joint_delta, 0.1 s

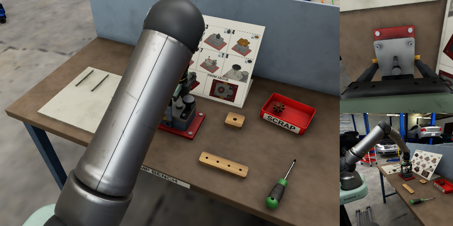R joints 11 46 27 93 -26 48 117, 600 72 75, 0 0 -100, 100 -1 0, 110. Torso joints 586. Camera -47 -217 741, 64 31 -70, 43 -90 -1

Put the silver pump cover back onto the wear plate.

R501496501500502503498500
